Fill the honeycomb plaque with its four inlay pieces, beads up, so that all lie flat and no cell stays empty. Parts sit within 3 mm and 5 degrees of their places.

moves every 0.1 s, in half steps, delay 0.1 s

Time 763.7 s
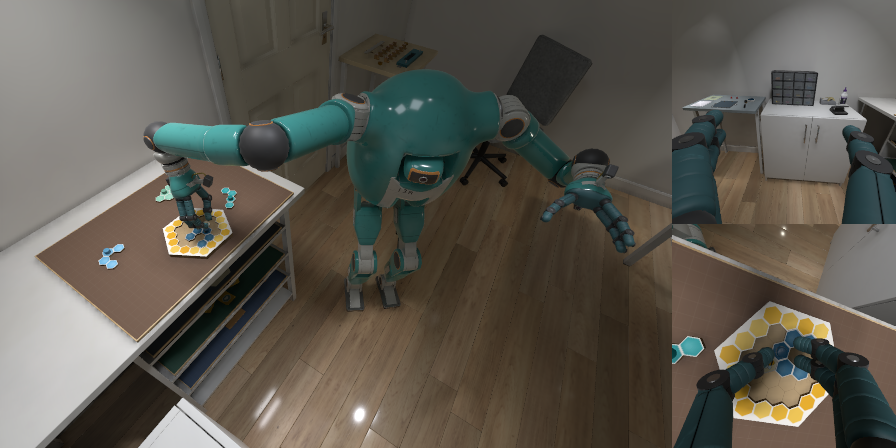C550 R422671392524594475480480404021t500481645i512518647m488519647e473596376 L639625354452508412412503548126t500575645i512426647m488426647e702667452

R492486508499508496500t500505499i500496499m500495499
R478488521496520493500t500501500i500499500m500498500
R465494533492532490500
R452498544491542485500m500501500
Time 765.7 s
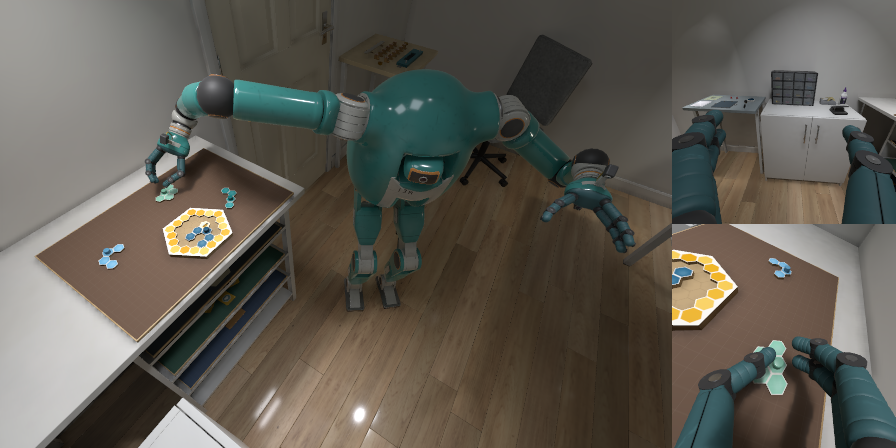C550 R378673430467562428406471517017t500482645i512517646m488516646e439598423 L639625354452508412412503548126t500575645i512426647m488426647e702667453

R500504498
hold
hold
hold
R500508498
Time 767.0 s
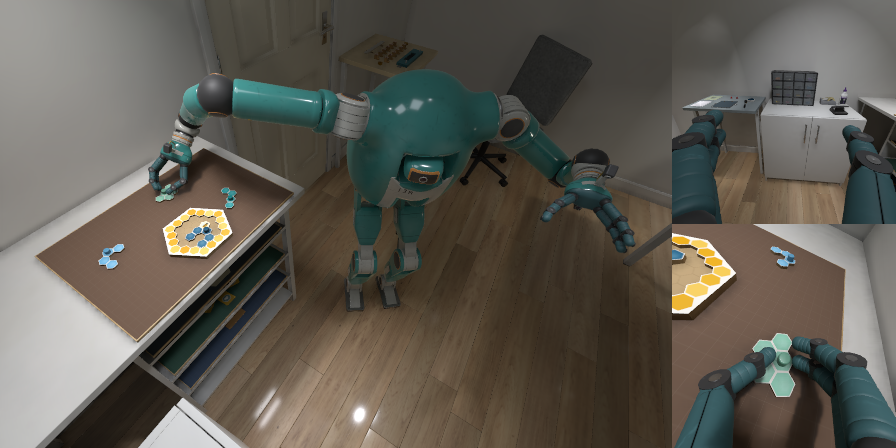C550 R379679429468562428406470517017t500483645i512517647m488516646e439599426 L639625354452508412412503548126t500575645i512426647m488426647e702667453

Rt500504500i500495500
Rt500504500i500495500m500500499
Rt500504501i500495500m500501500
R500502500t500499501i500495500
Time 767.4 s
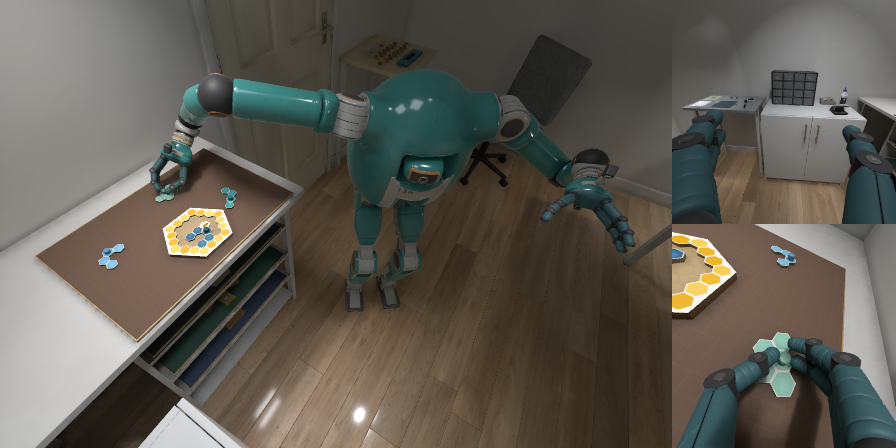C550 R379679429468562428406471517008t500488645i512511647m488515647e439599426 L639625354452508412412503548126t500575645i512426647m488426647e702667453

Ri500495500
Rt500502499i500499499m500498499
Rt500506498i500498498m500495498
Rt500509496i500496497m500492497
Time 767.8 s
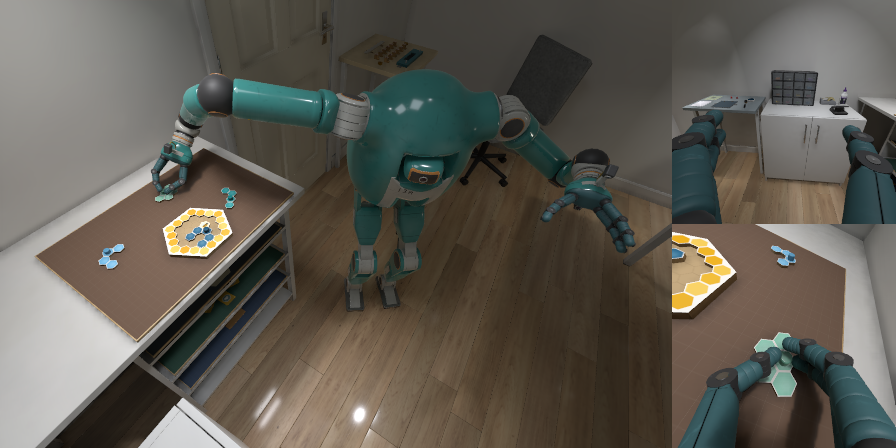C550 R379679429468562428406471517004t500490645i512506646m488515647e439599426 L639625354452508412412503548126t500575645i512426647m488426647e702667453

Rt500508497
Rt500504498i500499500m500494498
Rt500502499i500502501m500495498
hold
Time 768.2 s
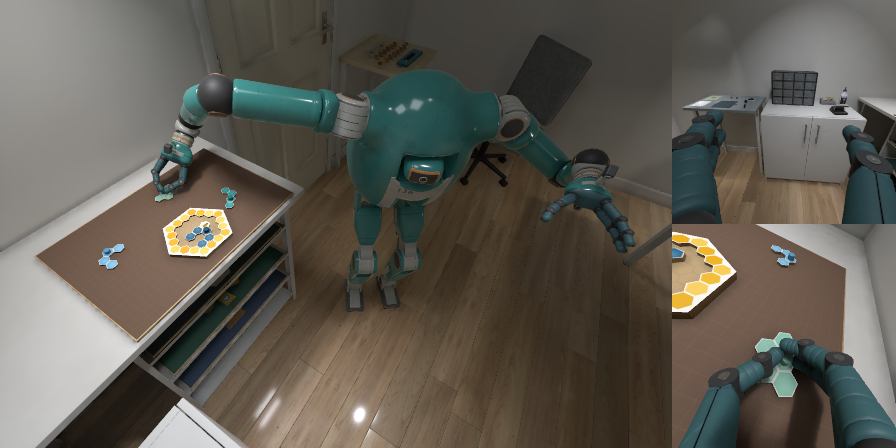C550 R379679429468562428406470517002t500491645i512504645m488515647e439599426 L639625354452508412412503548126t500575645i512426647m488426647e702667452

hold
R500490500m500495499
R500476498
R507458489500502502500
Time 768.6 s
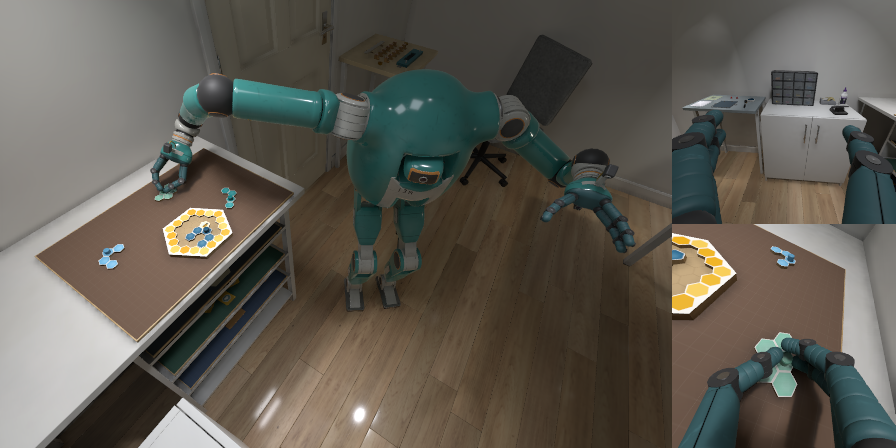C550 R379677429468562429406471517003t500490645i512505645m488515647e439599425 L639625354452508412412503548126t500575645i512426647m488426647e702667452

R518450478500506502500
R538460456500514502500
R555476435500520502500
R565490421500522502500
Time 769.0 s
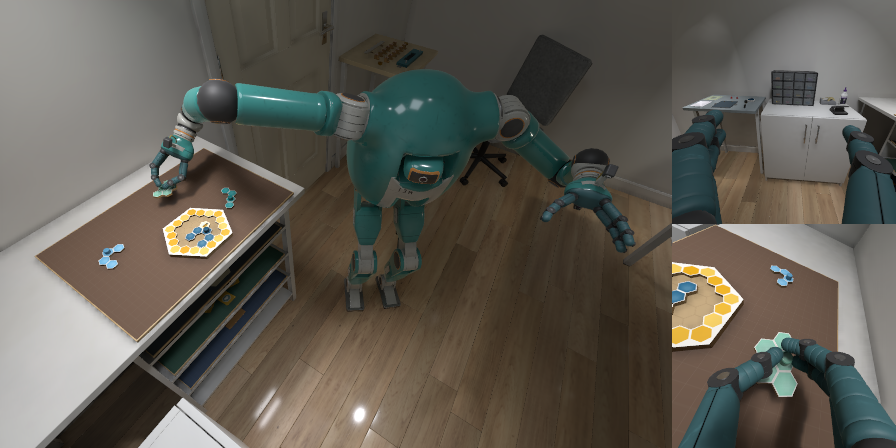C550 R386669420460561432408469526003t500490645i512505645m488515647e446594407 L639625354453508412412503548126t500575645i512426647m488426647e702667452

R568498418501524502500
R567502420502524500500
R564502425502522500500
R555504437500518500500e572470442
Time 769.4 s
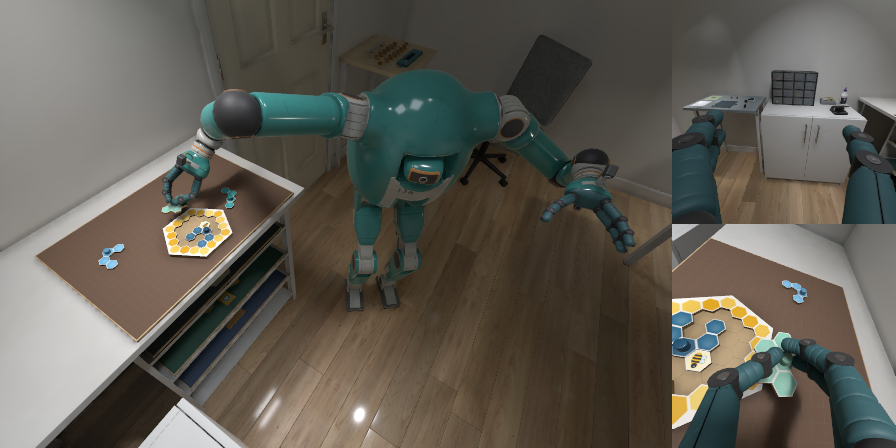C550 R400669404448562441415468541003t500490645i512505645m488515647e463588387 L639625354453508412412503548126t500575645i512426647m488426647e702667452

R543508451500514500500e557474461
R524514471500508500500
R510516486
R503510497
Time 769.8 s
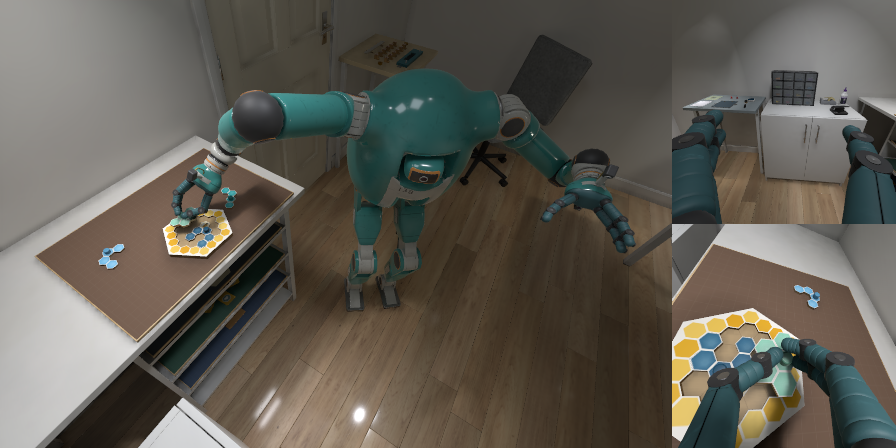C550 R406671397444562445418467547003t500490645i512505645m488515647e470586382 L639625354452508412412503548126t500575645i512426647m488426647e701667453

R500504500500500500500
R500500500
hold
hold
R500508498502504500500
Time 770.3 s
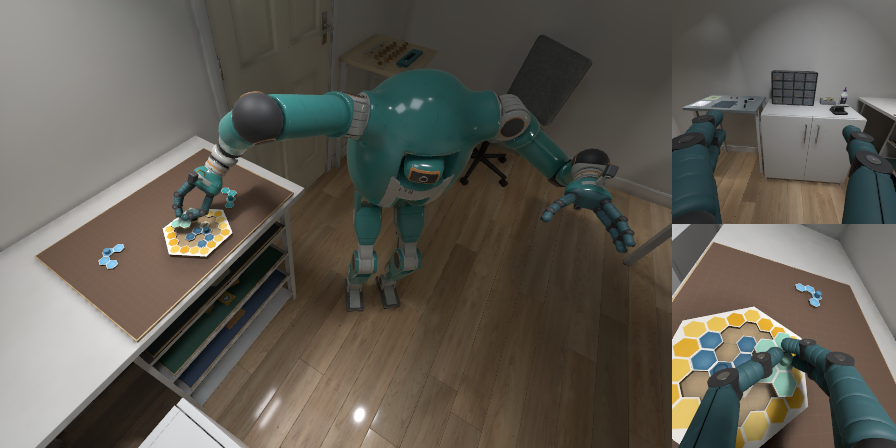C550 R406672397444562445418467547003t500490645i512505645m488515647e470586382 L639625354452508412412503548126t500575645i512426647m488426647e701667453

R503516497504506501500
R503520497
R500518500
hold
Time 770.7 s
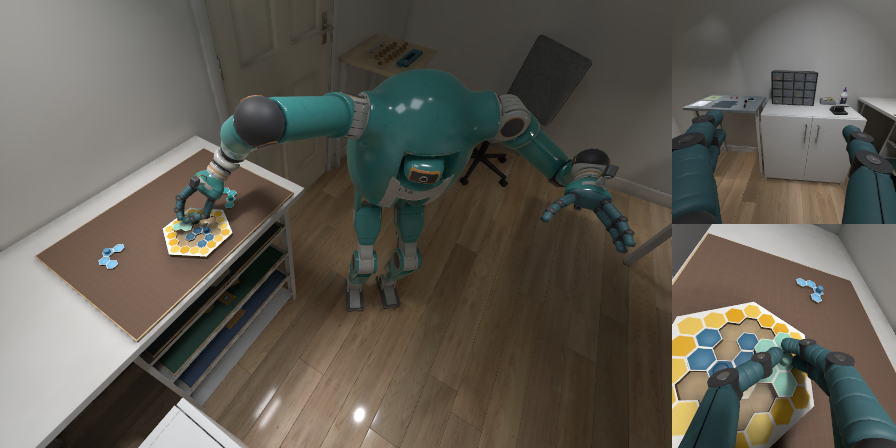C550 R407675396442562448419466549003t500490645i512505645m488515647e470587381 L639625354452508412412503548126t500575645i512426647m488426647e701667453

hold
hold
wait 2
R502504499
R502506499
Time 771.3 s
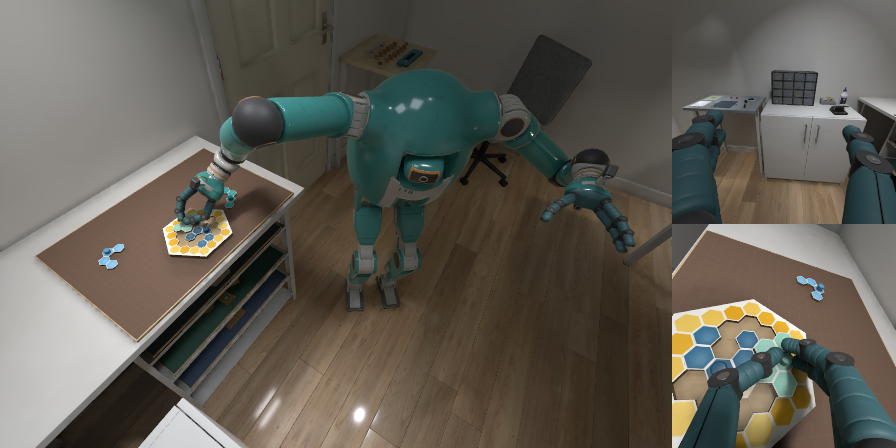C550 R407676396442562448419466549003t500490645i512505645m488515647e470588381 L639625354452508412412503548126t500575645i512426647m488426647e701667453

R500508500
R500508500
R500506500
hold
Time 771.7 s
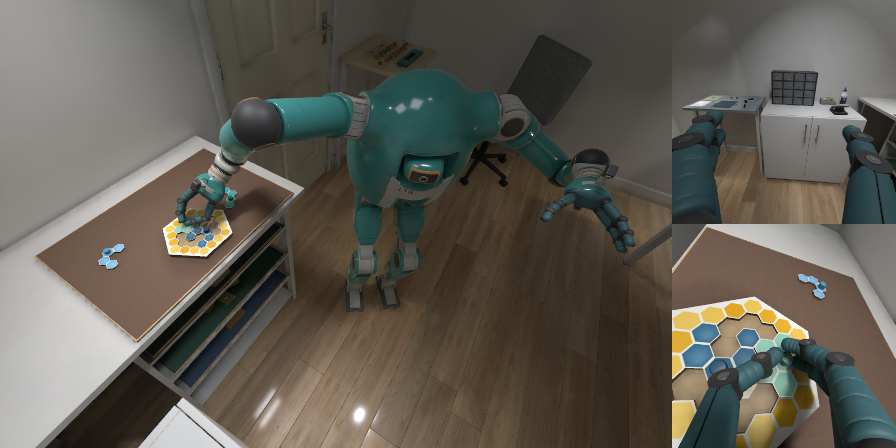C550 R407677396442562447419466549003t500491644i512505645m488516647e469588381 L639625354452508412412503548126t500575645i512426647m488426647e701667453

Rt500502500m500493497
hold
Rt500503499i500499500m500492497
Rt500504499i500498500
Rt500502499i500500501m500494498
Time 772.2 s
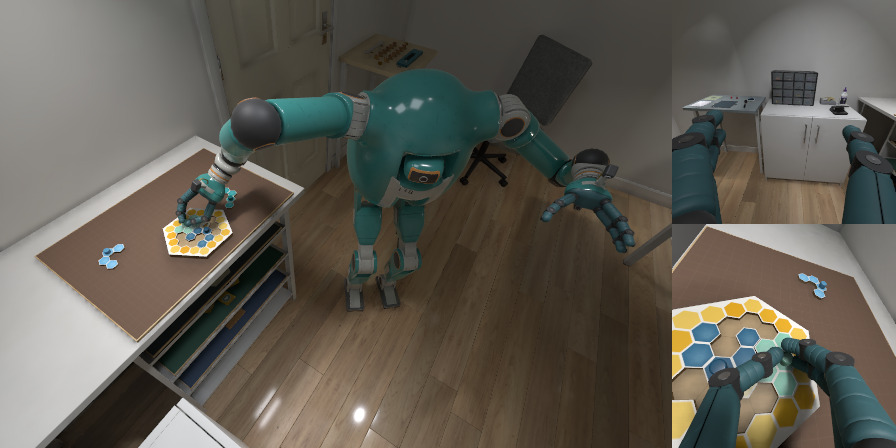C550 R407678396442562447419466548002t500491645i512505645m488515647e469588381 L639625354452508412412503548126t500575645i512426647m488426647e701667453

Ri500501500
Ri500501500m500496498
R500502500t500501500i500500499m500498500
Rt500499500m500501500
Rt500498500i500502500m500502500
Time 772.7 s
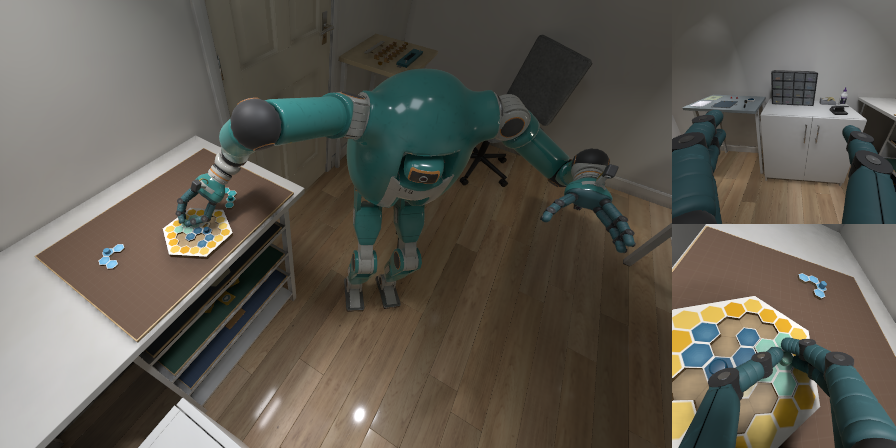C550 R407678396442562447419466549003t500490645i512505645m488516647e469589382 L639625354452508412412503548126t500575645i512426647m488426647e701667453

Rt500496500i500504500m500503499
R500500502t500495501i500505501m500504500
R500498502t500489501i500510501m500505500
R498496501t500489501i500510501m500501500
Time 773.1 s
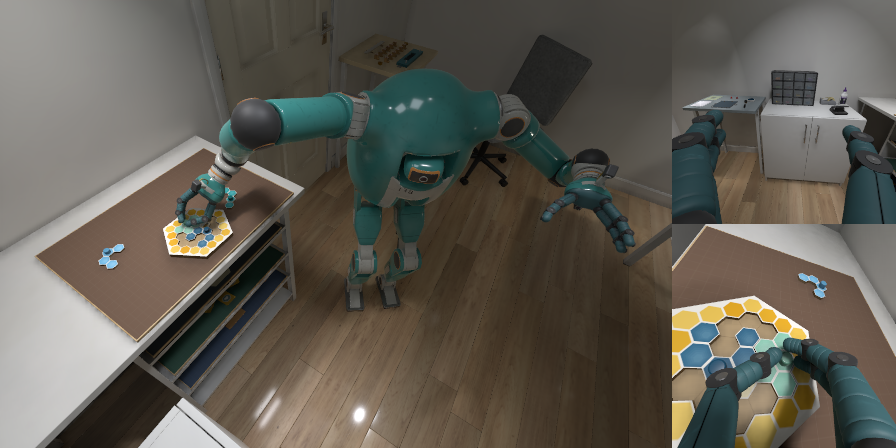C550 R407677396442562447419466549009t500488645i512509645m488519647e469589382 L639625354452508412412503548126t500575645i512426647m488426647e701667453

R498492500t500489501m500498500
R500484500t500491501i500504501
R500478500t500496501
R500478500t500502500
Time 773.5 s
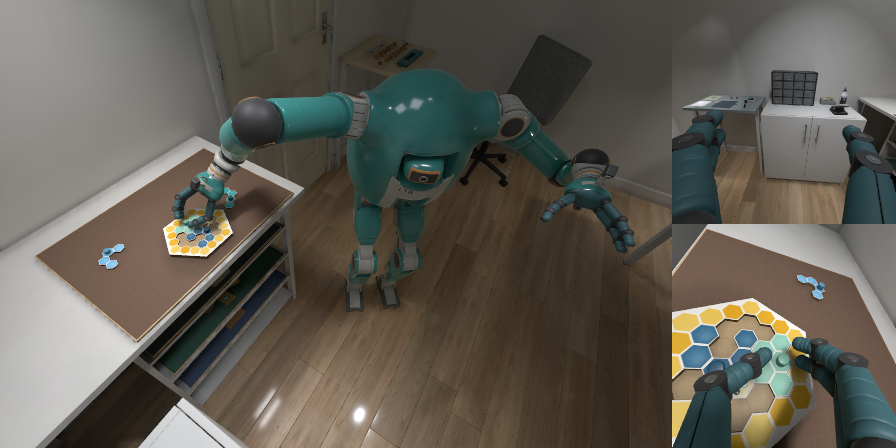C550 R407676396442562448419466549024t500477645i512517646m488519647e470588381 L639625354452508412412503548126t500575645i512426647m488426647e701667453

R500480500t500504500
R500486500t500504500
R500492500
hold
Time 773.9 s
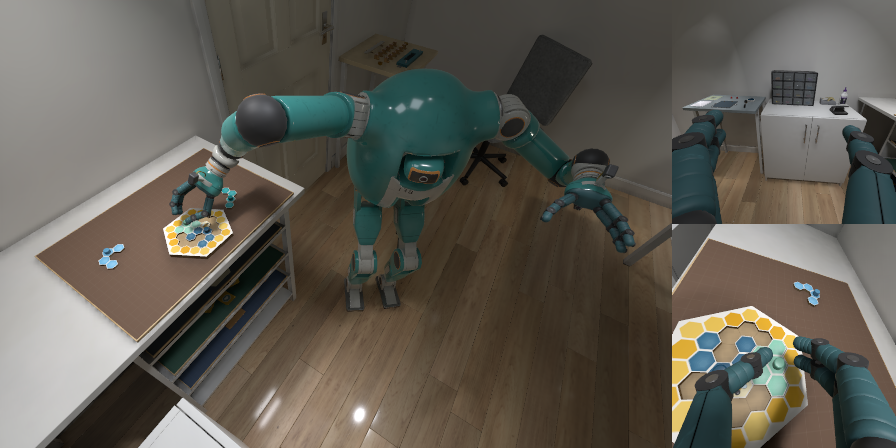C550 R407672396442562448419466549022t500479646i512518647m488518647e472586381 L639625354452508412412503548126t500575645i512426647m488426647e701667453

hold
hold
R503492505500498500500t500503499i500498499m500498499
R511486513502494500500t500506498i500496499m500495499
R527488533501488502500t500502500i500499500m500498500
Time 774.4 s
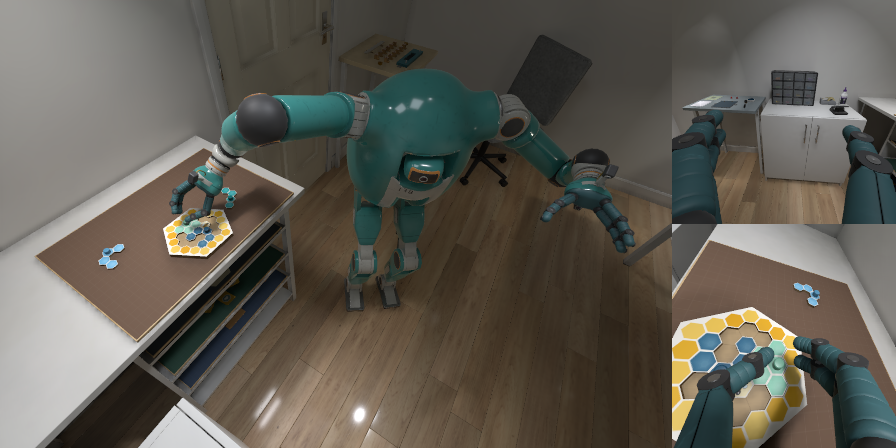C550 R407670397443563447419466548018t500482645i512517646m488517646e472585381 L639625354452508412412503548126t500575645i512426647m488426647e701667453

R542494554501480502500t500504499i500497499m500497499e460508527
R556500574501476502500t500498501i500501501m500501501e440516543
R564502582501472502500e429526554
R564502582501470502500e424518572
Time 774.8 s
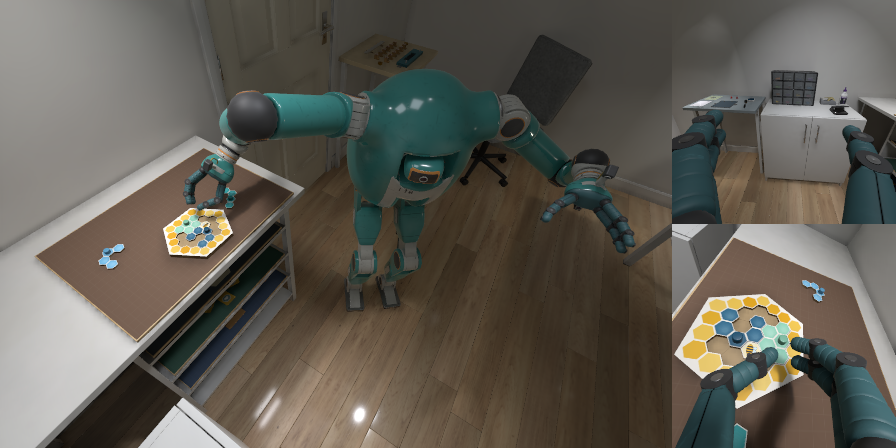C550 R417669409450562440413464535014t500484645i512516646m488516646e461588389 L639625354452508412412503548126t500575645i512426647m488426647e702667453

R562504575500472502500e426504589
R549512560500478500500e442498585
R535520544500484500500e457504564
R519522523502490500500e476510539
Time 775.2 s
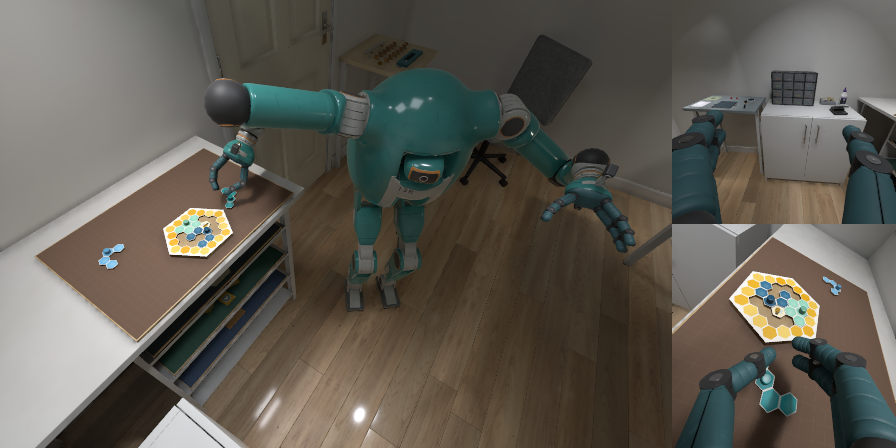C550 R429670424461561432409463519017t500483645i512517647m488516647e449590405 L639625354452508412412503548126t500575645i512426647m488426647e701667453

R506518508
R500510500
hold
hold
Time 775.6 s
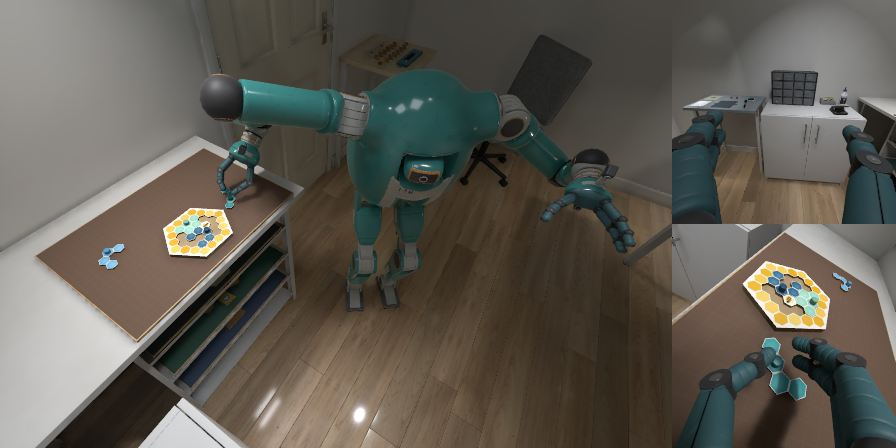C550 R431673425462562431409462516017t500483645i512517647m488516647e447590408 L639625354452508412412503548126t500575645i512426647m488426647e702667453

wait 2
R500508498
R503516497
R503520497
R500520498
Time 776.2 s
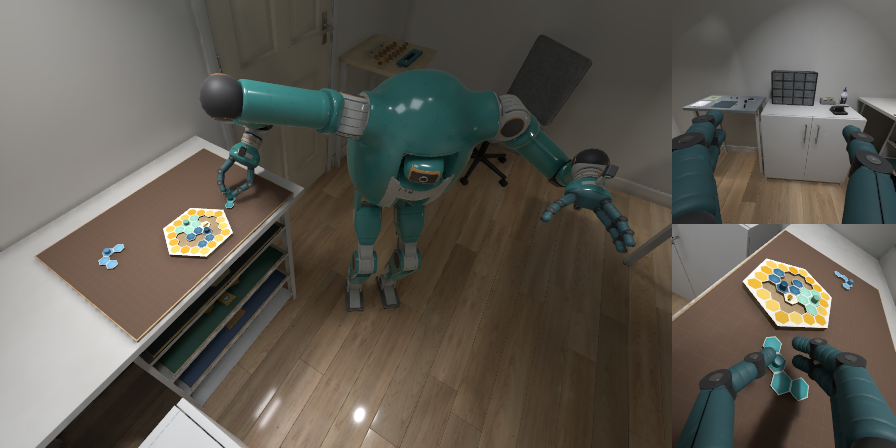C550 R431675425462562431409462516017t500483645i512517647m488516647e446591409 L639625354452508412412503548126t500575645i512426647m488426647e702667453

R500518500
R500514500
R500510500
Rt500504500i500495500m500495500
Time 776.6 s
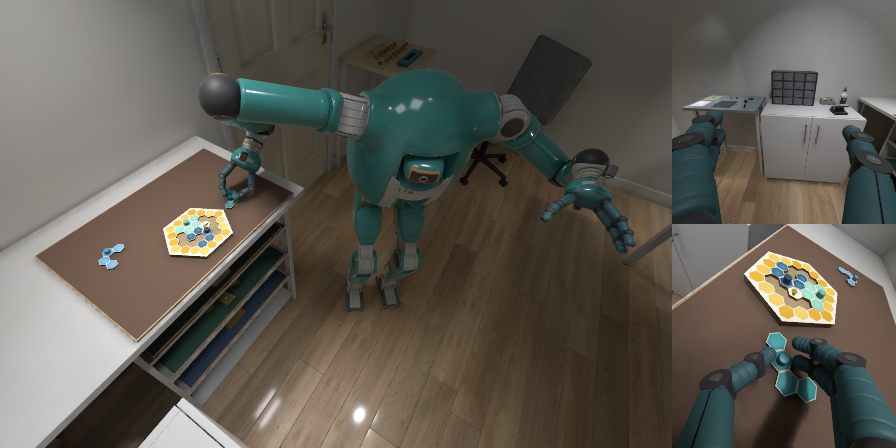C550 R431679425462562431409462516017t500483645i512517647m488516647e445592411 L639625354452508412412503548126t500575645i512426647m488426647e702667453

R500502500t500505500m500494500
R500502500t500505500i500494500m500494500
Rt500505500i500494500m500499499
Rt500500499i500494500
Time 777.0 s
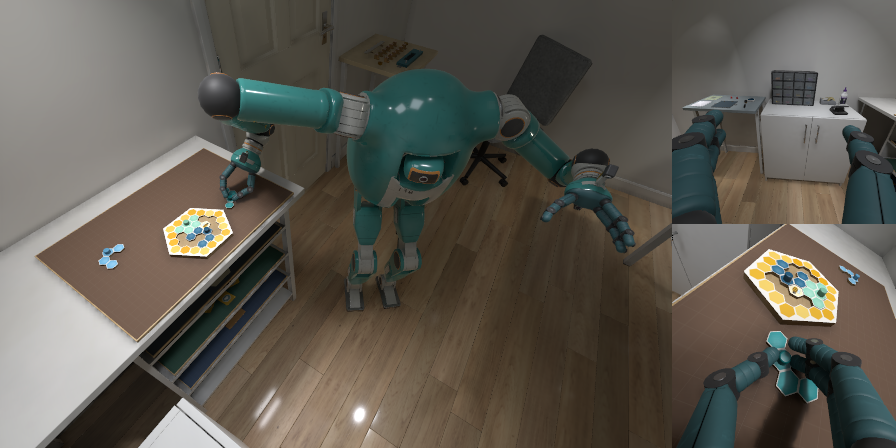C550 R431679425462562431409462516009t500487646i512511647m488513648e445592412 L639625354452508412412503548126t500575645i512426647m488426647e702667453

Rt500499500i500494500
Rt500503499i500499499m500496499
Rt500507498i500497498m500493498
Rt500510496i500496497m500491497
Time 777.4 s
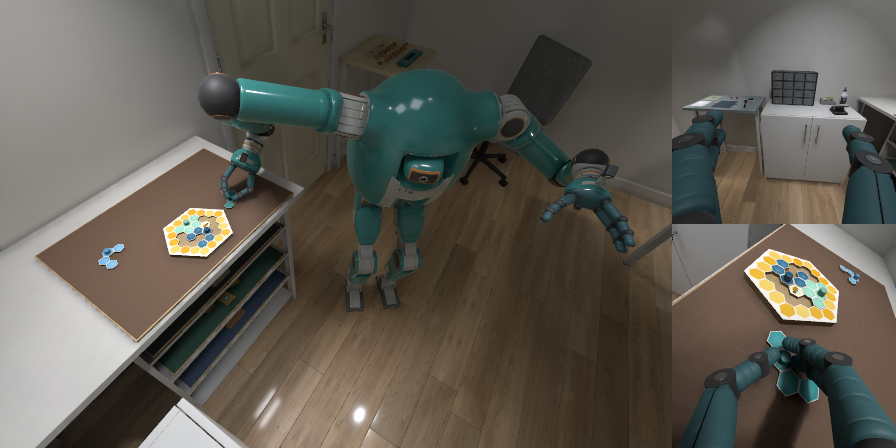C550 R431680425462562431409462516006t500487645i512506647m488514647e445592411 L639625354452508412412503548126t500575645i512426647m488426647e702667453

hold
Rt500505499i500500499m500493498
Rt500503499i500502501m500494498
hold
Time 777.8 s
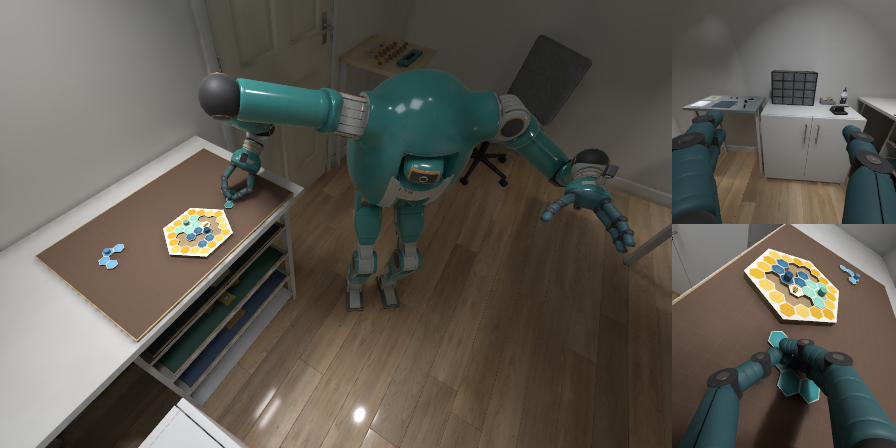C550 R431680425462562431409462516003t500489645i512505645m488514647e445592412 L639625354452508412412503548126t500575645i512426647m488426647e702667453

Rm500493498
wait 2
R500490500
R500478498
R499462487500494500500
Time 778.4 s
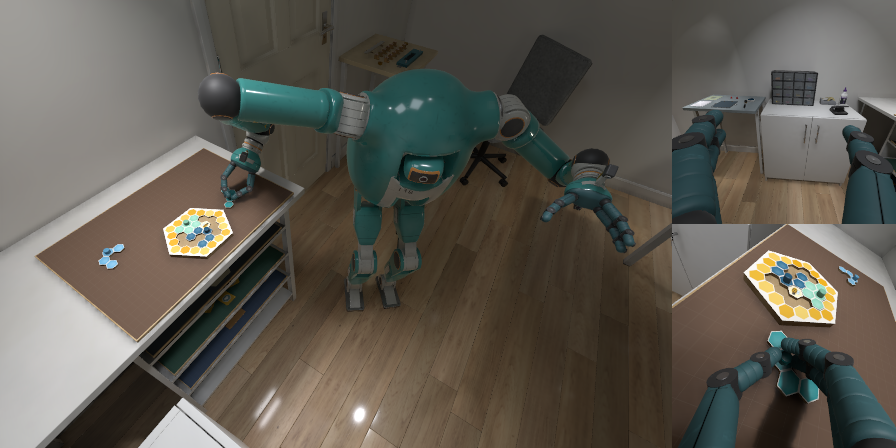C550 R431677425462562431409462516003t500489645i512505645m488514647e446591410 L639625354452508412412503548126t500575645i512426647m488426647e702667453

R494452474500488500500
R488460448500476500500
R482476421500464500500
R481492411500460498500
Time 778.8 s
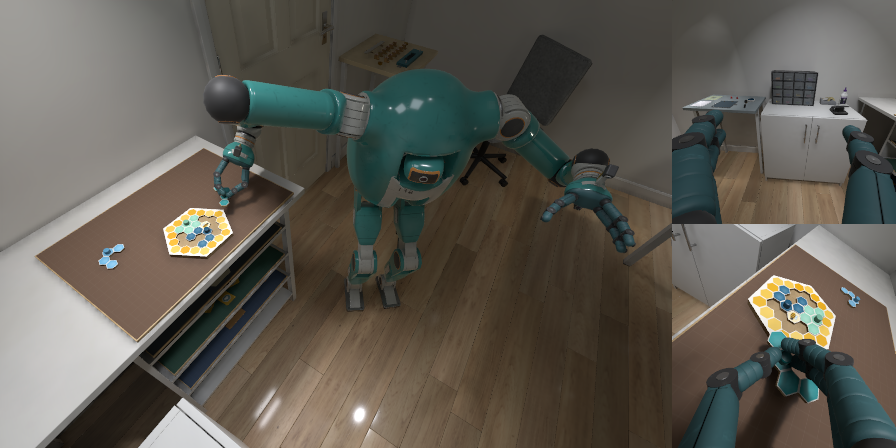C550 R429670414475562426407462500003t500489645i512505645m488513647e453587399 L639625354453508412412503548126t500575645i512426647m488426647e702667453

R480500413500460500500
R485504428500466500500
R488508448502476500500
R493512469500486500500
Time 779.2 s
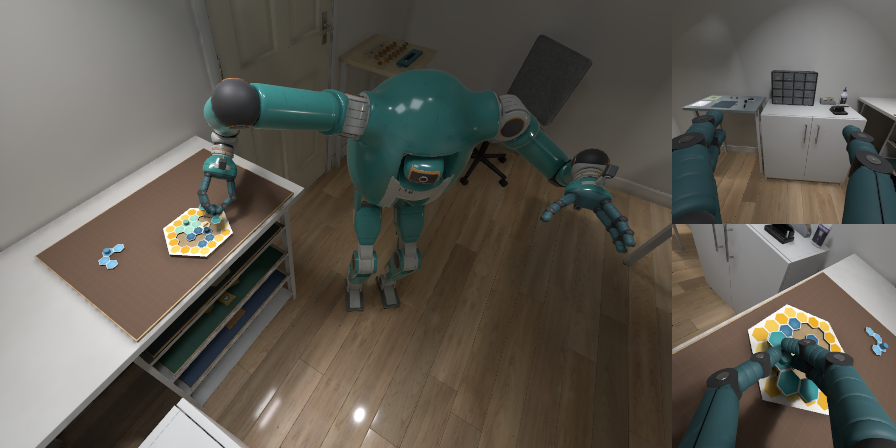C550 R426670399494563422410463477003t500489645i512505645m488513647e458586394 L639625354452508412412503548126t500575645i512426647m488426647e702667453

R497514487
R499510498
hold
hold
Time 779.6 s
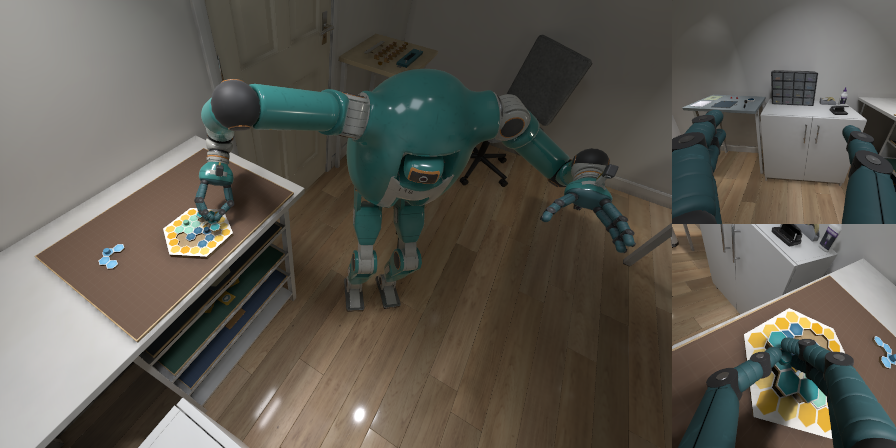C550 R426672397496562422411463475003t500489645i512505645m488513647e457586394 L639625354452508412412503548126t500575645i512426647m488426647e702667453

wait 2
R500506502
R500514502
R498518501
R498516500
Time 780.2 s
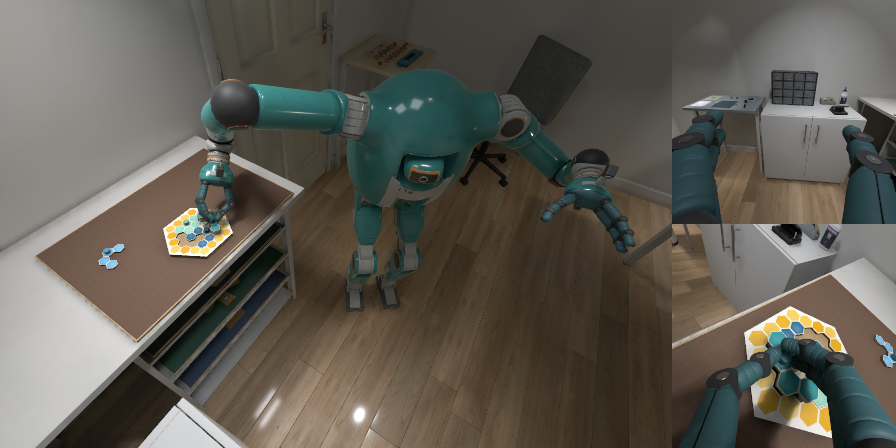C550 R426674397496562422411463475003t500489645i512505645m488513647e456587395 L639625354452508412412503548126t500575645i512426647m488426647e702667453

R500508500
hold
hold
hold
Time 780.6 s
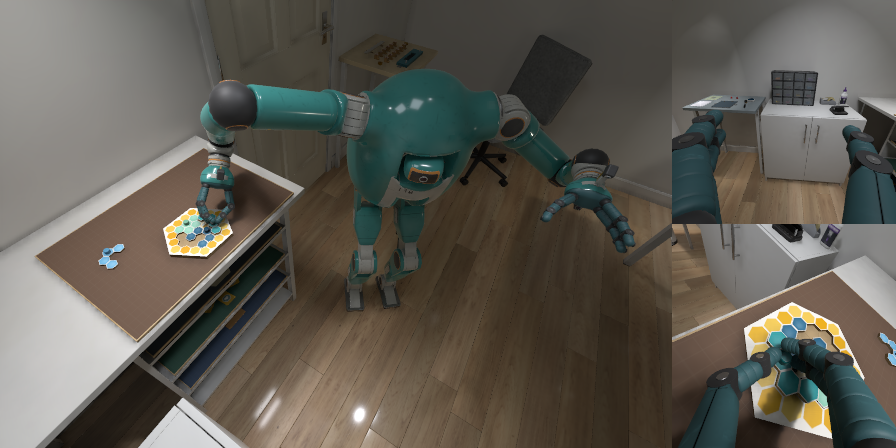C550 R426676397496562422411463475003t500489645i512505645m488513647e456588396 L639625354452508412412503548126t500575645i512426647m488426647e702667453

hold
R500502500
R500506498
R500508498
R500508500
hold
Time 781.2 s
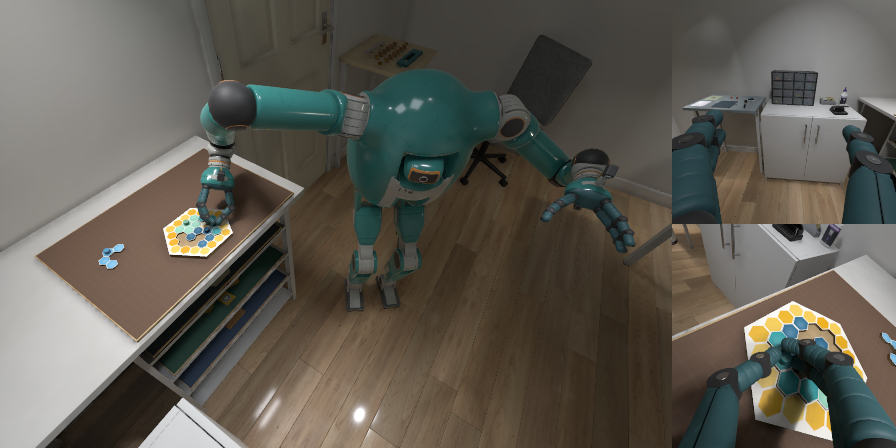C550 R426677397496562422411463475003t500489645i512505645m488514647e455588396 L639625354452508412412503548126t500575645i512426647m488426647e702667453

R500502500
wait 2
Rt500503499m500493497
hold
Rt500504499i500499500m500492497
Rt500505498i500499499m500491496
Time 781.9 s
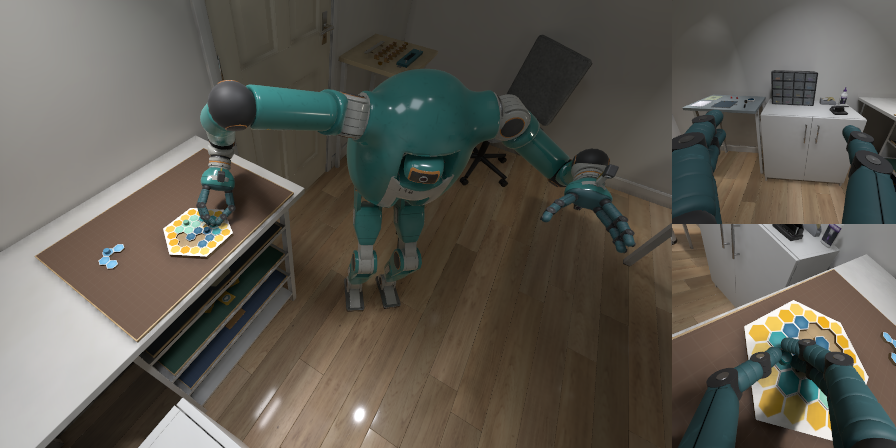C550 R426677397496562422411463475003t500489645i512505645m488514647e455588396 L639625354452508412412503548126t500575645i512426647m488426647e702667453

Rm500493497
R500502500t500501499i500501500m500498499
R500504500t500499500m500501500
Rt500497500i500503501m500502500
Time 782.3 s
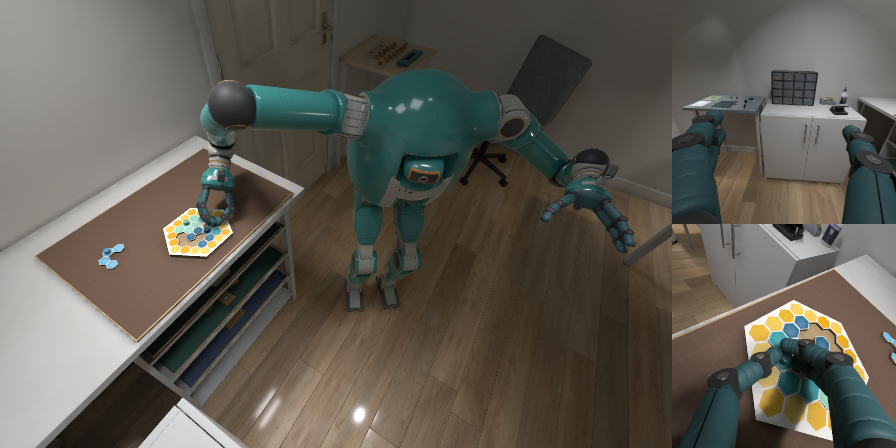C550 R426677397496562422411463475003t500489645i512504645m488515647e455588397 L639625354452508412412503548126t500575645i512426647m488426647e702667453

R498502501t500495501i500504501m500503500
Rt500494501i500505501m500503500
R500500502t500490501i500510500m500505499
R500496500t500489502i500510501m500501500
